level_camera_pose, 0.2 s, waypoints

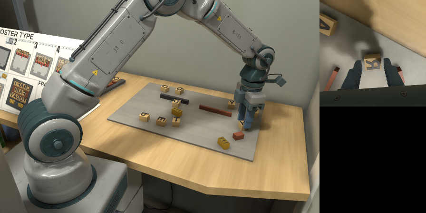R 288 465 700, 0 100 -1, 14 -1 -99, 39. Base. Camera 503, 1 51 86, 100 -2 0
R572616425500600499514499401039 B500500500

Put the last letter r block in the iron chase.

R572616425500600499514499401025
